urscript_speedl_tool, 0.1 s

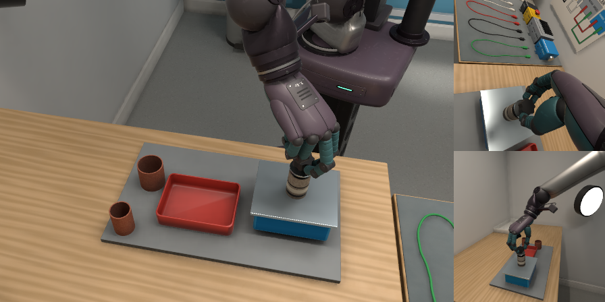R 124 456 426, 0 100 1, 62 0 -78, 24, tips 14 28 124, 24 67 125, 6 67 125, -10 43 56, -22 42 51. Camera 609, 1 72 69, 100 -2 0

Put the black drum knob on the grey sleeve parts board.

speedl(in_tool([0.000, -0.032, -0.060, 0.00, 0.00, 0.26]), a=5)
rq_move(230)
set_thumb([0.000, 0.000, 0.000])
set_index([0.000, 0.000, 0.000])
set_middle([0.000, 0.000, 0.000])
set_ring([0.000, 0.000, 0.000])
set_little([0.000, 0.000, 0.000])
